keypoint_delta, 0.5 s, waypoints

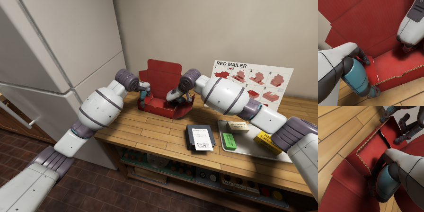R 122 568 585, 35 91 21, -91 28 30, 0, tips 24 44 132, 28 65 134, 9 55 78. L -85 526 595, 4 100 2, -27 3 -96, 56, tips 21 -7 153, 22 -112 155, 9 -54 86. Base. Head -2 44. Camera 594, 0 70 71, 100 0 0

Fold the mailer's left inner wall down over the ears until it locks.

R501508501502499499502500498t504515493i503487493m500500500 L511508511480492486467506479t501496500i500502500m500500504 B500500500
